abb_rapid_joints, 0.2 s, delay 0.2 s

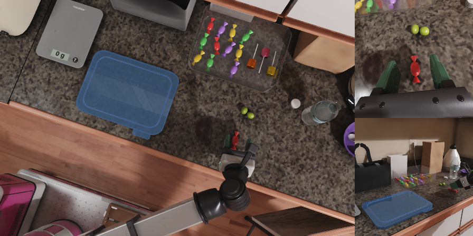R joints -41 101 100 165 46 -70 119, 518 669 47, -10 81 -57, 99 13 1, 56. Camera 366 541 1043, -5 14 -99, 95 32 0
MoveAbsJ [-41.0,100.5,99.7,164.7,46.5,-69.8,119.2], vmax, fine, tool0;
g_MoveTo 56.0;

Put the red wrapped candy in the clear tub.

MoveAbsJ [-42.0,99.3,101.1,165.8,46.3,-68.1,118.7], vmax, fine, tool0;
